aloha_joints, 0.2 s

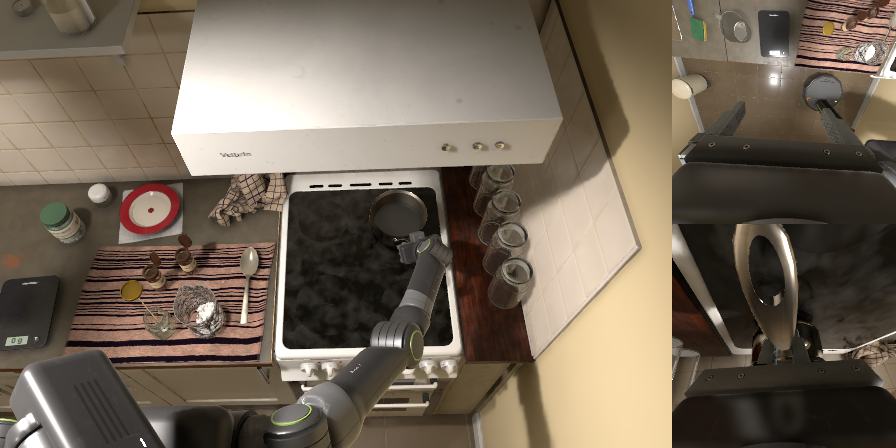R joints 38 34 29 61 -49 126, 687 -479 965, 57 20 -80, -30 95 2, 17. L joints -6 137 70 137 -99 -15, 396 562 1537, 0 0 -100, 0 -100 0, 110. Torso joints 933. Camera -21 -336 2293, 51 4 -86, -1 -100 -5
[-0.108, 2.394, 1.213, 2.390, -1.727, -0.270, 1.00, 0.669, 0.585, 0.512, 1.072, -0.864, 2.194, 0.16, 0.933]

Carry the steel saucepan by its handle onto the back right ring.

[-0.104, 2.390, 1.215, 2.387, -1.728, -0.269, 1.00, 0.685, 0.555, 0.468, 1.027, -0.767, 2.289, 0.00, 0.934]
